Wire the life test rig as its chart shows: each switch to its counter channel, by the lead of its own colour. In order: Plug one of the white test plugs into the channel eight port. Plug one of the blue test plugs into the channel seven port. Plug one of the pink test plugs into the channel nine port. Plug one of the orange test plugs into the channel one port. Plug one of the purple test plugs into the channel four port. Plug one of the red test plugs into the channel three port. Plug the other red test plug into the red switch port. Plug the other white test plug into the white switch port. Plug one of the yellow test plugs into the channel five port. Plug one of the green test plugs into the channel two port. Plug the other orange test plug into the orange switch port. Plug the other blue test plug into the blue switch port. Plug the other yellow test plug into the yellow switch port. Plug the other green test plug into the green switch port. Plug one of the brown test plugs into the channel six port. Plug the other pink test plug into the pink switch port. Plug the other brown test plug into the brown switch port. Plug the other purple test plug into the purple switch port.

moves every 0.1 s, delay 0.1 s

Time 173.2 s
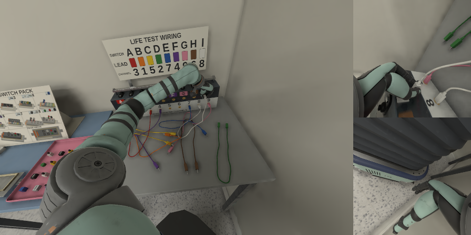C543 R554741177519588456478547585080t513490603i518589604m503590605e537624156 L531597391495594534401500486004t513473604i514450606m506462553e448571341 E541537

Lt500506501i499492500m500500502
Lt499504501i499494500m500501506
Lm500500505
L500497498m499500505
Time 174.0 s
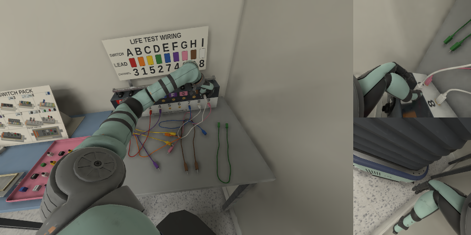C543 R554741177519588456478547585080t513490603i518589604m503590605e537624156 L531594389496594534401500489013t513479605i513443605m505463560e447569341 E541537

L483500485500517501500m500500502
L483501486500517501500
L483501487500517502500
L483501487500517502500
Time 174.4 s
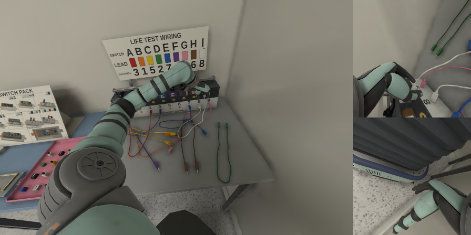C543 R554741177519588456478547585080t513490603i518589604m503590605e537624156 L525593383503593536401499512013t513479605i513443605m505463562e439569339 E541537

L483501486500517502500
L483501486500517501500
L483500487501517501500
L483500487501518501500
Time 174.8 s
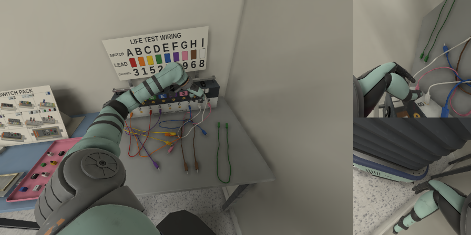C543 R554741177519588456478547585080t513490603i518589604m503590605e537624157 L518594377510593535407496536013t513479605i513443605m505463562e432569338 E541537

L483500487501518502500
L483501487501517502500
L483500487501517501500
L483500487500517501500
